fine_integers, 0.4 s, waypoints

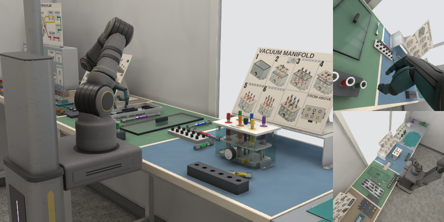R 336 277 147, -8 -23 -97, 86 -51 5, 17, tips 13 19 104, 13 60 105, 6 36 62. Base. Camera -653 -1241 553, 61 76 -23, 78 -63 0
33551,27688,14698,25847,14554,-2675,1673,1319,1877,10433,1316,6007,10536,571,3614,6186,0,0,0

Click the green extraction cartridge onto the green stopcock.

32680,28903,6970,25791,14636,-2747,1657,1305,1885,10425,1317,6017,10534,572,3615,6198,-1,2,1
